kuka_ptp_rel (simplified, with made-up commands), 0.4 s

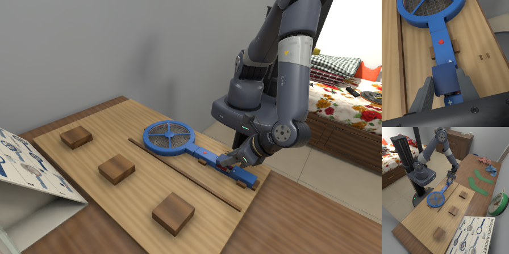R joints -40 49 96 -34 65 -30, 392 136 74, 4 -63 -78, -100 -6 0, 39. Torso joints 502. Camera 854 336 528, -65 -51 -57, -65 76 6

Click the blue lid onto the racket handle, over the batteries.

PTP_REL {A1 -0.66, A2 0.29, A3 -0.22, A4 0.59, A5 0.08, A6 0.43}
GRIP(29.1)
